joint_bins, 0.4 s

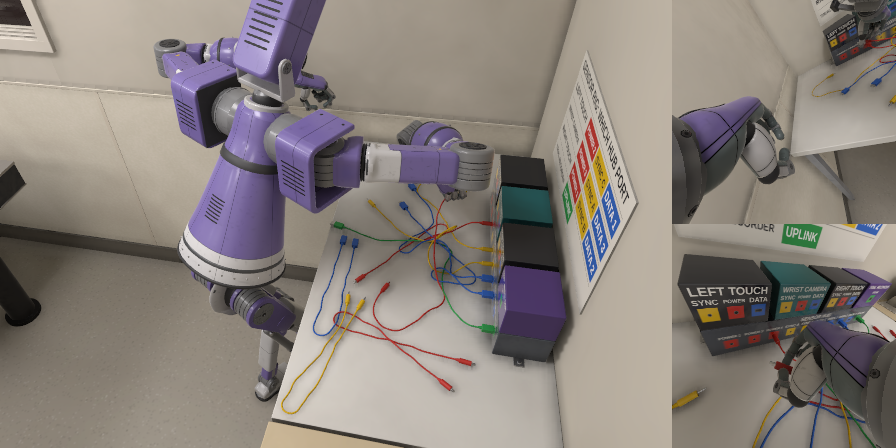R joints 111 55 -111 120 -125 103 -3, 446 -307 89, 35 -3 -94, -20 -98 -5, 0, tips 19 35 106, 19 56 107, 7 46 63, -10 44 55. L joints 108 81 -91 133 71 -41 22, 428 188 188, 14 -12 -98, -77 60 -19, 7, tips 17 -31 106, 18 -63 108, 6 -43 74, -10 -40 66. Torso joints 465. Base. Camera -579 -823 1041, 52 50 -69, 67 -74 -3

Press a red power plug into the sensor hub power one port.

127 88 135 48 179 131 179 0 129 135 123 130 122 123 128 128 128 128 128 128 128 128 128 128 128 128 128 19 128 128 128 128 128 128 128 128 128 128 128 128 128 128 128 128
